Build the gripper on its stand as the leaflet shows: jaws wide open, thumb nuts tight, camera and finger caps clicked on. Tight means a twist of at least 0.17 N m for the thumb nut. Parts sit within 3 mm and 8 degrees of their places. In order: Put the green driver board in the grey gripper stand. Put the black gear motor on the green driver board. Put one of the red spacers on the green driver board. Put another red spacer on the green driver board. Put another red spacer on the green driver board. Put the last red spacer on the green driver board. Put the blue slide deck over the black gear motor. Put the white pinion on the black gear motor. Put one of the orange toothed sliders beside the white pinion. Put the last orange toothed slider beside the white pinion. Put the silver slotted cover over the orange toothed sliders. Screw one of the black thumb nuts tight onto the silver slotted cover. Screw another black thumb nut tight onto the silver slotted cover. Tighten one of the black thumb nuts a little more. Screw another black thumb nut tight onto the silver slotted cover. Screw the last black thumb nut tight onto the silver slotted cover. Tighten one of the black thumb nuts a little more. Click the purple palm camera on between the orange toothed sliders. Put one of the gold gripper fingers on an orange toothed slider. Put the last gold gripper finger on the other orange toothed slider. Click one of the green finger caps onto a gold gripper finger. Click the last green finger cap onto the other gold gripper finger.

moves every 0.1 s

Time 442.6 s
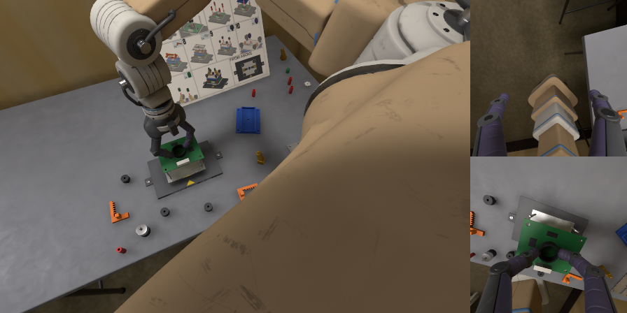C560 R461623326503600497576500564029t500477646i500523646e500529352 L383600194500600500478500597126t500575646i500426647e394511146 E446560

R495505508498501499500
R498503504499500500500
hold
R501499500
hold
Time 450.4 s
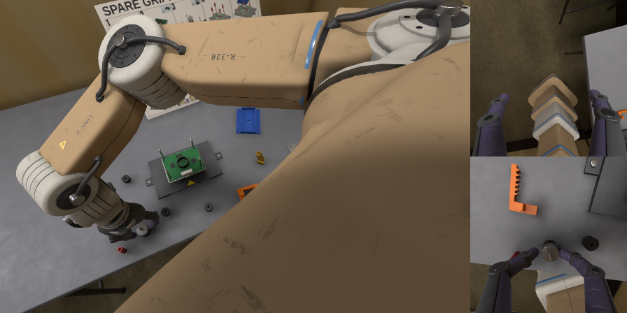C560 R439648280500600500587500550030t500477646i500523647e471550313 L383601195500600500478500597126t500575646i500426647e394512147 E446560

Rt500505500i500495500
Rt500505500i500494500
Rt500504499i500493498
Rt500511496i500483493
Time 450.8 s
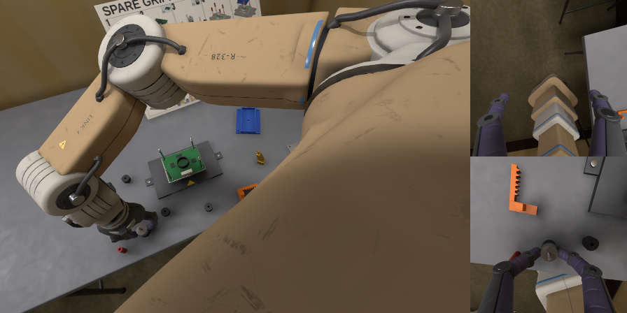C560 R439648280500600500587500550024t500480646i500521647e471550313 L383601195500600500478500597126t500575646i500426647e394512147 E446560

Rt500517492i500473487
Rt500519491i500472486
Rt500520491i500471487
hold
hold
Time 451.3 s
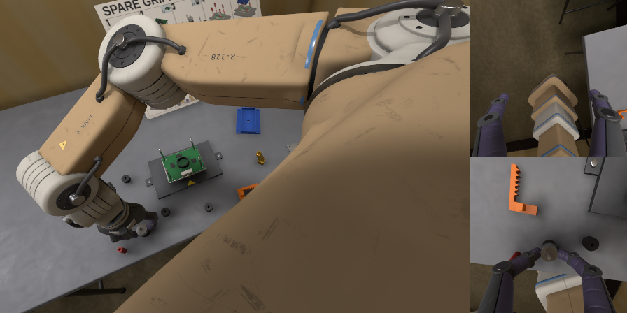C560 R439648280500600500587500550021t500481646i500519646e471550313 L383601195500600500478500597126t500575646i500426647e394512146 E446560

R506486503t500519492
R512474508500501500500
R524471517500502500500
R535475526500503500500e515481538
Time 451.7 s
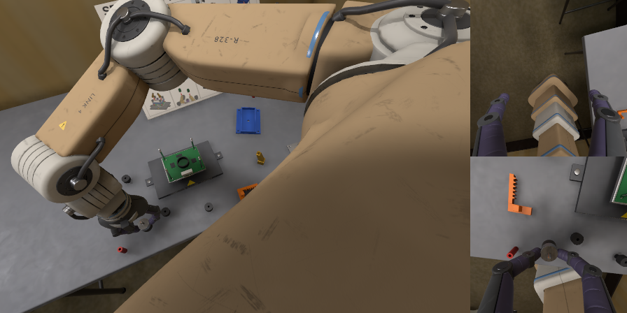C560 R443640284500600500587500549021t500481646i500519646e473545320 L383601195500600500478500597126t500575646i500426647e394512147 E446560

R540476533500503500500
R539476536500503499500
R532476541
R523475546500503499500
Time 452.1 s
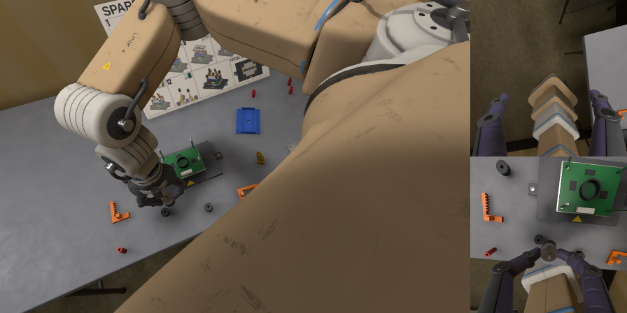C560 R458631298499600500589501545021t500481646i500519646e483537338 L383601195500600500478500597126t500575646i500426647e394512146 E446560

R514477550500503499500
R507481552500503499500
R503497545500502499500
R502513537500502499500
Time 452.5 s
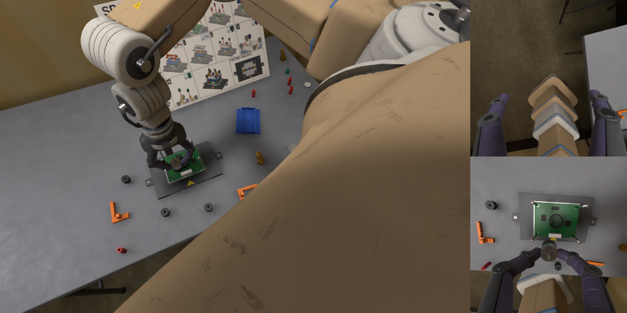C560 R461625318500600500591500542021t500481646i500519646e496532350 L383601194500600500478500597126t500575646i500426647e394512146 E446560

R502521522500502500500
R501520509
R501511502
R501503500
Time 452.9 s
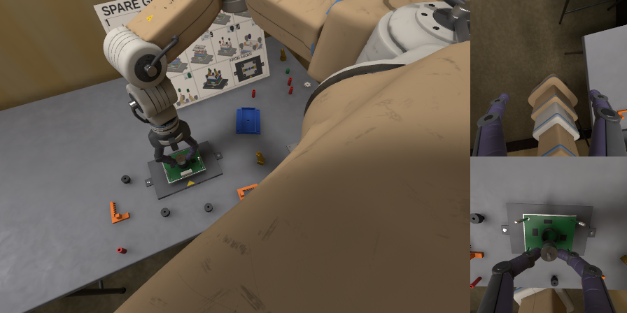C560 R461633324500600500592500540021t500481646i500519646e499537351 L383601194500600500478500597126t500575646i500426647e394512146 E446560

hold
hold
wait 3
R500500504
R498501508
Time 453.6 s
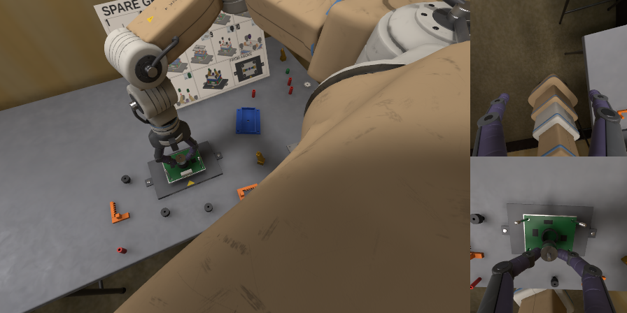C560 R461633324500600500592500540021t500481646i500519646e499537352 L383601194500600500478500597126t500575646i500426647e394512146 E446560

R498503508
R499505506501500500500
hold
hold
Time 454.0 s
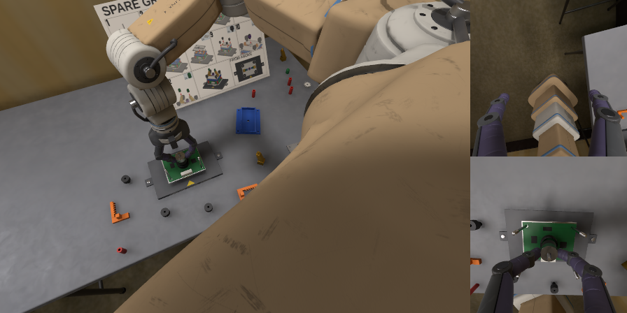C560 R460635327500600501592499540021t500481646i500519646e499538351 L383601194500600500478500597126t500575646i500426647e394512146 E446560

hold
R501499501
R501501501
R501503500
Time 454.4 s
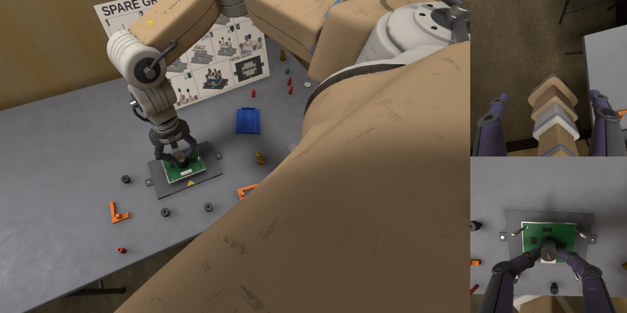C560 R460636327500600501592500540021t500481646i500519646e499538351 L383601194500600500478500597126t500575646i500426647e394512146 E446560

R501504500
R502504500
R502504500
R502504500
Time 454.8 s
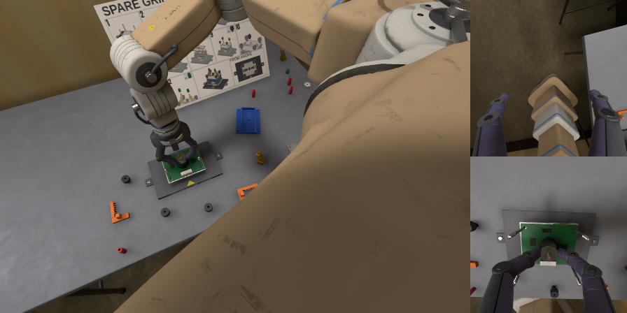C560 R460638327500600501592500540021t500481646i500519646e498540351 L383601194500600500478500597126t500575646i500426647e394512146 E446560

R501504500
R501503500
R501501500
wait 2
R501500500t500510497i500485495
Rt500501500i500499500
Rt500498500i500502500
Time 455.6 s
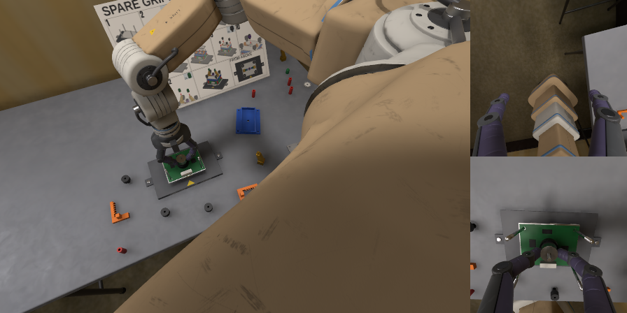C560 R460639327500600501592500540023t500481646i500520647e498541351 L383601194500600500478500597126t500575646i500426647e394512146 E446560

Rt500496500i500504500
Rt500496500
hold
Rt500498500
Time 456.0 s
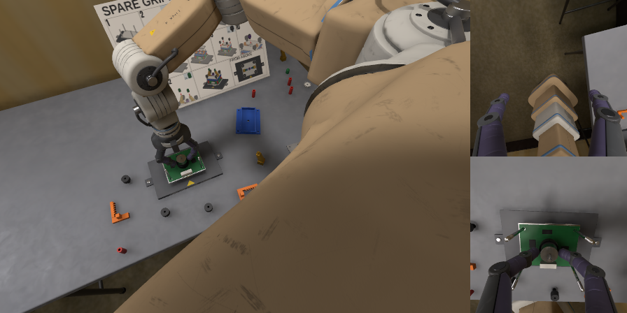C560 R460639327500600501592500540032t500476646i500524647e498541351 L383601194500600500478500597126t500575646i500426647e394512146 E446560

Ri500501500
Rt500499500
Rt500499500
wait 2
R501485500t500502499i500497499
R502470501t500508498i500488497
R506460506500501500500t500502500i500496499
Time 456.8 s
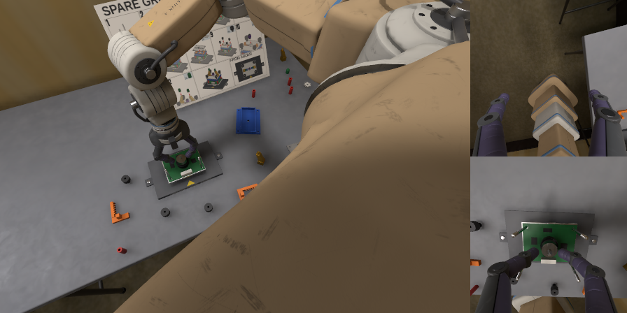C560 R460634327500600501592500540027t500478645i500521646e499537352 L383601194500600500478500597126t500575646i500426647e394512146 E446560

R512461514500503499500t500508498i500487496e516473510
R522474528499505499500t500501500i500498500e528480514
R530492539499506499500t500508498i500489497
R534500545500507500500t500496502i500507503
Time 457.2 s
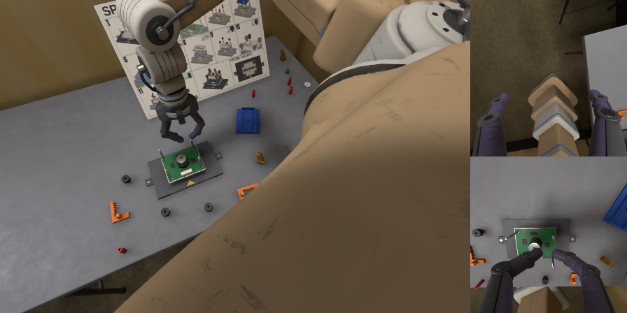C560 R468624338500600500594500535013t500483644i500512644e511530358 L383601194500600500478500597126t500575646i500426647e394512146 E446560

R535502546500507500500t500496502i500508503
R534502545500506500500
R534503545500506500500
R534504546500507500500
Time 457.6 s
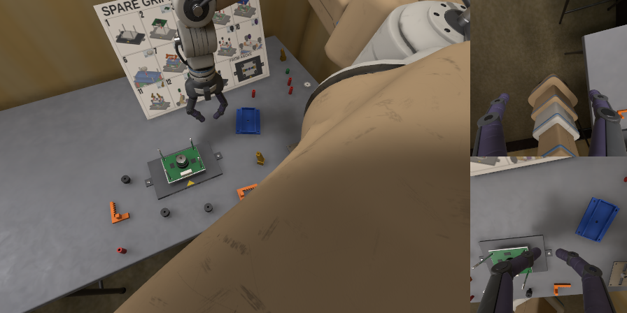C560 R481625357500600500597500526024t500480646i500520647e529531362 L383601194500600500478500597126t500575646i500426647e394512146 E446560

R534505546501507500500
R533506545501507500500
R533507544501507500500
R533509544501507500500
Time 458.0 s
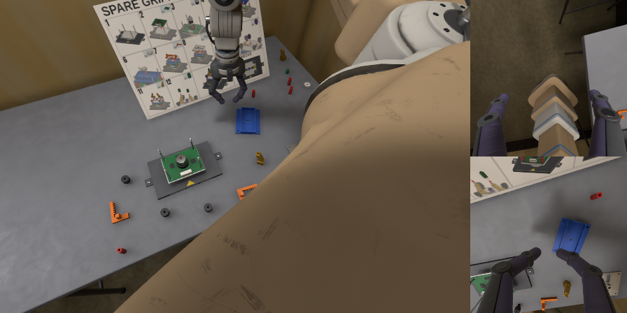C560 R495628376500600499599500516024t500479646i500520647e541533363 L383601194500600500478500597126t500575646i500426647e394512146 E446560

R533510544501506500500e508502500
R534510545500507500500e502504501
R532510544501507500500e497508501
R529512539501506500500e493516500
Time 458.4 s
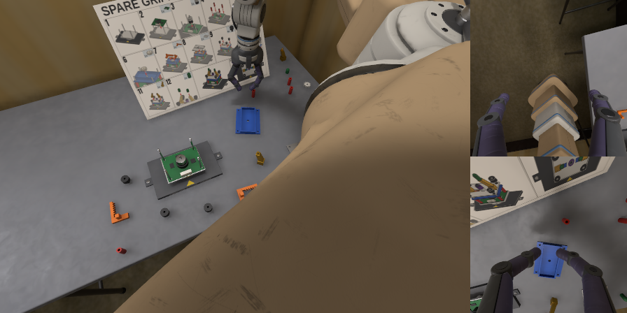C560 R508632394500600499600500506024t500479646i500520647e543535363 L383601194500600500478500597126t500575646i500426647e394512146 E446560

R525514534501505500500
R517516522501504500500
R508516510
R502509502501501499500
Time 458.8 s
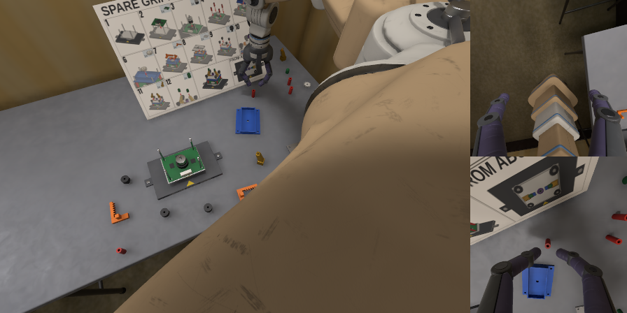C560 R516640405500600499600500501024t500479646i500520647e538542363 L383601194500600500478500597126t500575646i500426647e394512145 E446560

R500502499
R500499498
hold
hold
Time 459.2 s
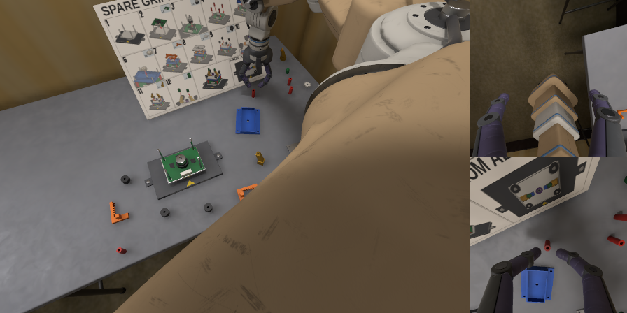C560 R516641405500600500600500500024t500479646i500520647e538542363 L383601194500600500478500597126t500575646i500426647e394512146 E446560

hold
R500498498
R499498497
hold
hold
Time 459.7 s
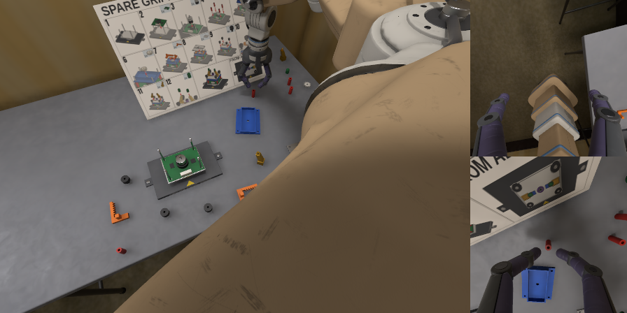C560 R515641404500600500600500500024t500479646i500520647e538542363 L383601194500600500478500597126t500575646i500426647e394512146 E446560

hold
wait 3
R500504498
R500510497
R500514497
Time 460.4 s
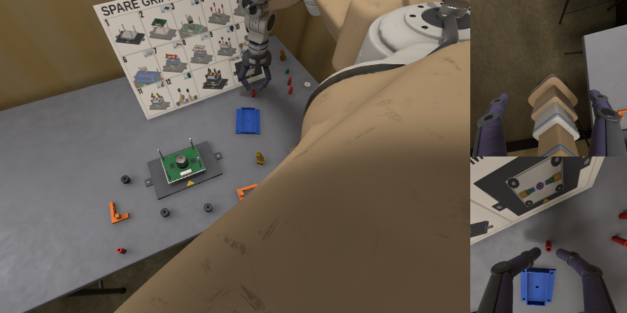C560 R515644404500600499600500500024t500479646i500520647e537544362 L383601194500600500478500597126t500575646i500426647e394512146 E446560

R500512498501500501500
R500509499
R501506499
R500502499500500500500
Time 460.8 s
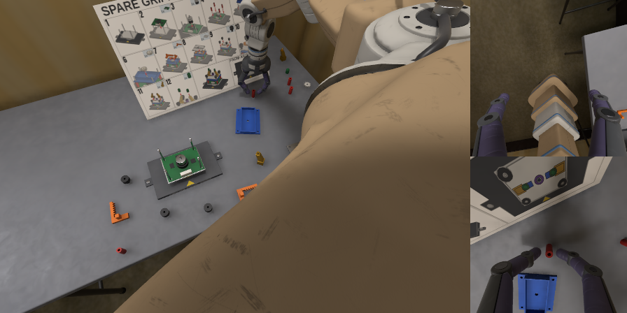C560 R515648404500600500600500500024t500479646i500520647e536547362 L383601194500600500478500597126t500575646i500426647e394512146 E446560

hold
hold
Rt500505500i500495500
hold
Rt500505500i500495500
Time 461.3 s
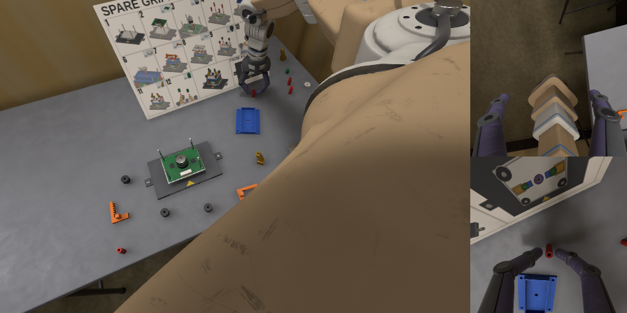C560 R515648404500600500600500500017t500483646i500517647e536547362 L383601194500600500478500597126t500575646i500426647e394512146 E446560

Rt500505500i500495500
Rt500505500i500495500
Rt500505500i500495500
Rt500502499i500496498
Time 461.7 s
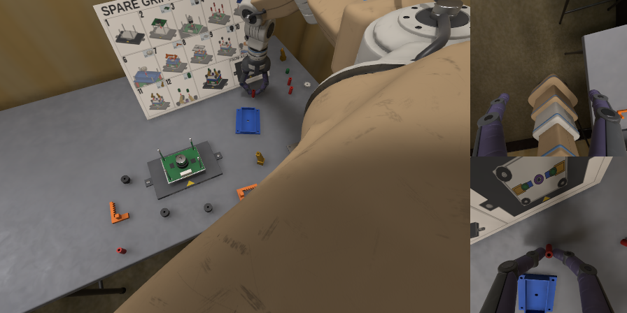C560 R515648404500600500600500500009t500488647i500513647e536547362 L383601194500600500478500597126t500575646i500426647e394512146 E446560

Rt500507496i500488494
Rt500512494i500481491
Rt500514494i500480491
Rt500513494
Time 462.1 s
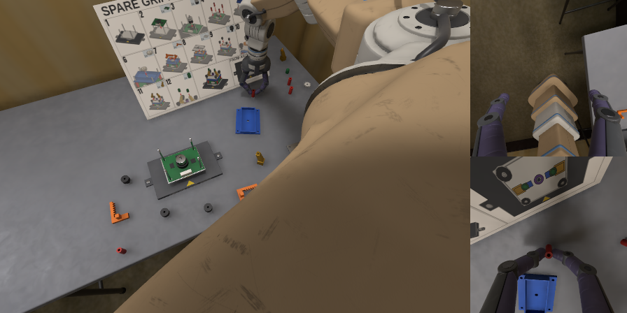C560 R515648404500600500600500500006t500489645i500511646e536547362 L383601194500600500478500597126t500575646i500426647e394512146 E446560

hold
hold
R497487495
R492476490500501500500
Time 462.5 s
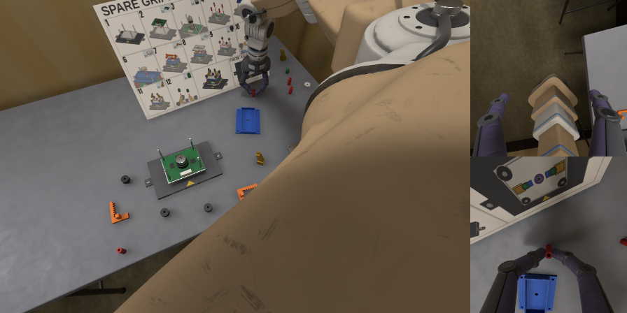C560 R515646403500600500600500500006t500489645i500511646e536546362 L383601194500600500478500597126t500575646i500426647e394512146 E446560

R482475479
R472482468500501500500
R466486462500502500500
R464486460
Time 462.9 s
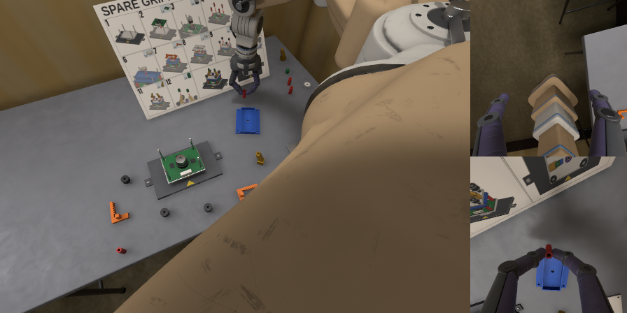C560 R504639393500600501600500498006t500489645i500511646e540540363 L383601194500600500478500597126t500575646i500426647e394512146 E446560

R464486460499501500500
R464486461499501500500
R465487461499502500500
R464487460e474494498
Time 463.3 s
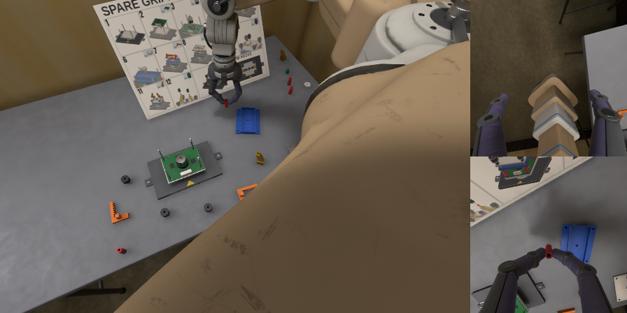C560 R489633376500600501600500496006t500489645i500511646e535538363 L383601194500600500478500597126t500575646i500426647e394512146 E446560

R465487461499502500500e470493497
R464486460
R464486460500502500500
R464486461e461491491
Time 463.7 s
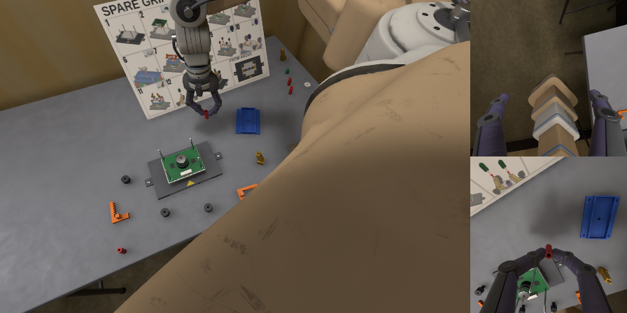C560 R474629361500600501600500494006t500489645i500511646e523536361 L383601194500600500478500597126t500575646i500426647e394512146 E446560

R465486461499502500500e460487488
R465486460e459486485
R465487461500501500500e458487481
R465487462500501500500
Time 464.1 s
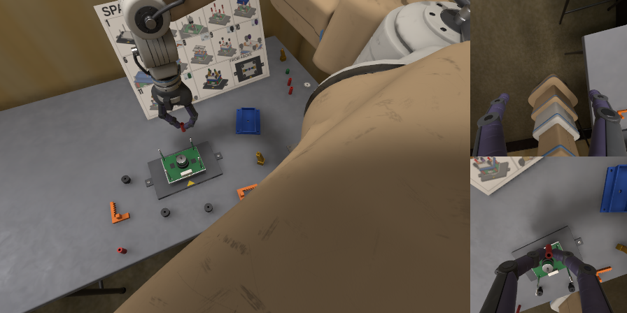C560 R459624345500600500600500492006t500489645i500511646e506530355 L383601194500600500478500597126t500575646i500426647e394512146 E446560

R468488464499502500500
R471489468e467490476
R480495477
R488500486
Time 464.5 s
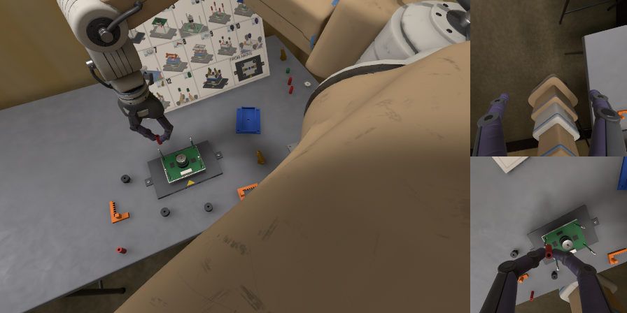C560 R447619332500600500599500490006t500489645i500511646e493526347 L383600194500600500478500597126t500575646i500426647e394511146 E446560

R495502493500501501500
hold
hold
hold
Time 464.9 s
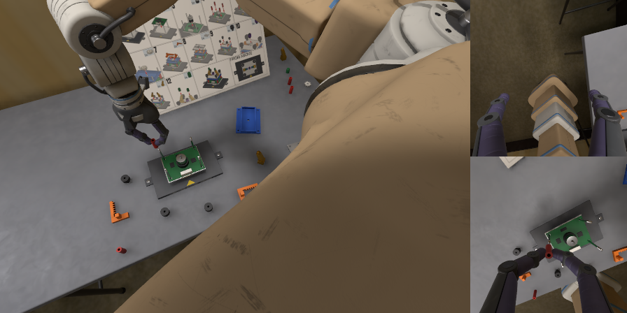C560 R445620330500600500599500489006t500489645i500511646e492527346 L383600194500600500478500597126t500575646i500426647e394511146 E446560

hold
hold
R503499501
R503499502
hold
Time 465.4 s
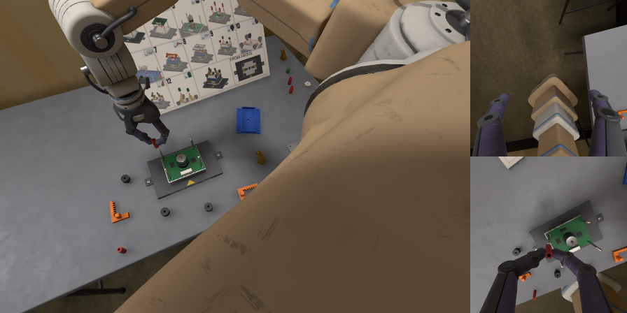C560 R446620330500600500599500489006t500489645i500511646e492527346 L383600194500600500478500597126t500575646i500426647e394511146 E446560

R502499501
hold
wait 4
R501504499500500499500
R501507499500500498500
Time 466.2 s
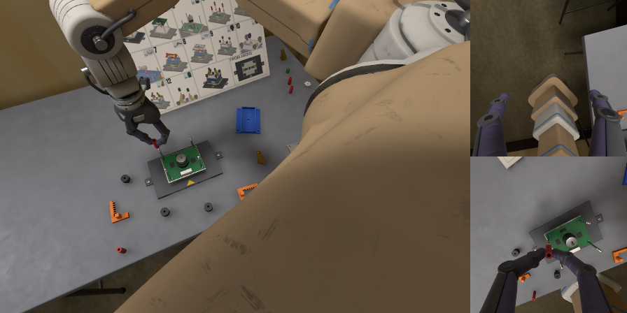C560 R446621330501600500599499489006t500489645i500511646e492527346 L383600194500600500478500597126t500575646i500426647e394511146 E446560

R501506500
hold
hold
hold
R501500499
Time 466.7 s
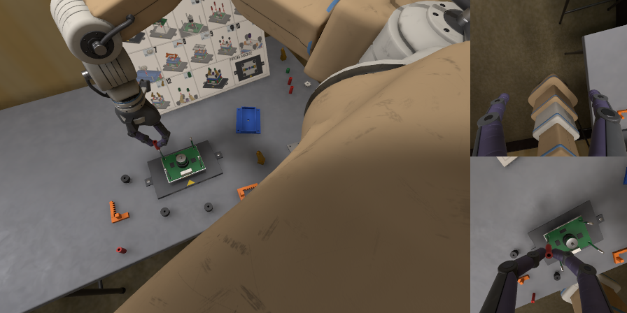C560 R446623330502600500599498489006t500489645i500511646e491528345 L383600194500600500478500597126t500575646i500426647e394511146 E446560

R501502500
R501503500
R502504500
R502504500
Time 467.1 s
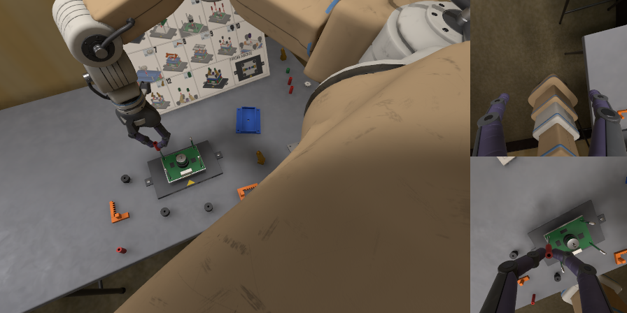C560 R446624330502600500599498489006t500489645i500511646e490529345 L383600194500600500478500597126t500575646i500426647e394511146 E446560

R502504500
R501503500
hold
hold
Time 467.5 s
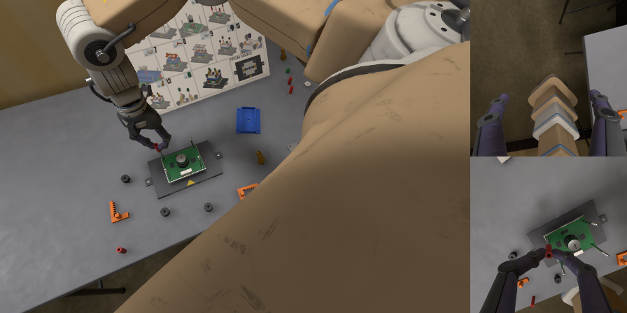C560 R446626330502600500599498489006t500489645i500511646e490530345 L383600194500600500478500597126t500575646i500426647e394511146 E446560

hold
R502505500
R502512500
R502517500
R501519500
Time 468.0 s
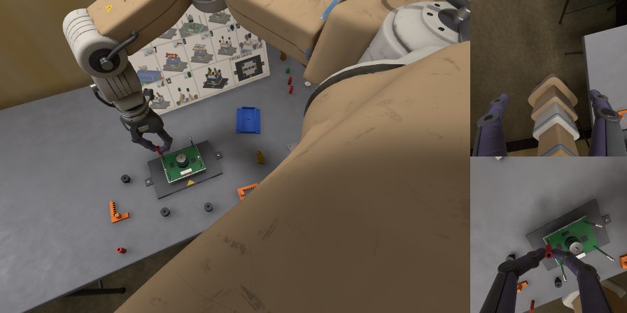C560 R446630330502600500599498489006t500489645i500511646e489533344 L383600194500600500478500597126t500575646i500426647e394511146 E446560

R501519500
R501517500
R502512500
R502508499
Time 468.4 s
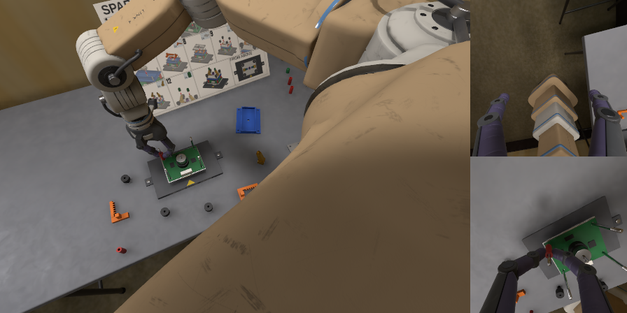C560 R446638330502600500599498489006t500489645i500511646e488538343 L383600194500600500478500597126t500575646i500426647e394511146 E446560

R501503500
R501501500
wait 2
Rt500510496i500485494
Rt500503499i500495498
Rt500499500i500501500
Rt500497500i500503500
